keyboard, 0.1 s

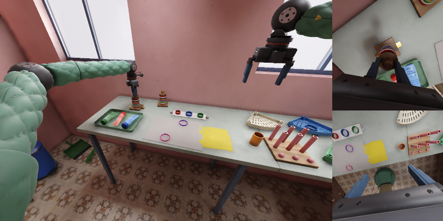R 389 168 479, 0 100 0, 97 0 -25, 110. L -251 413 875, 0 100 0, 56 0 -83, 40. Base. Camera 542, 0 55 84, 100 0 0

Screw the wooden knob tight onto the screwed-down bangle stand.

L> q1 x21
